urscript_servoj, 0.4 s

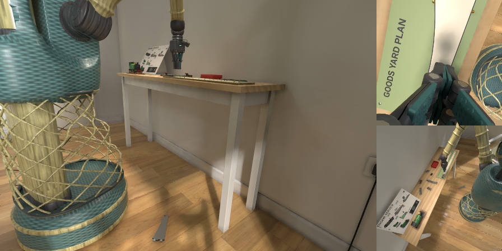R joints 161 25 1 131 -43 -37 136, 542 -315 872, 0 0 -100, -96 29 -1, 0. Torso joints 490. Base. Camera -411 -1021 855, 81 51 -29, 55 -84 4
servoj([2.8120, 0.4367, 0.0164, 2.2838, -0.7546, -0.6403, 2.3755])
rq_move(255)
set_torso([0.490])
set_base([0.000, 0.000, 0.0000])

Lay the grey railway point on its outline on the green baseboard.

servoj([2.8168, 0.4382, 0.0123, 2.2878, -0.7558, -0.6385, 2.3742])
set_base([-0.011, 0.001, -0.1329])
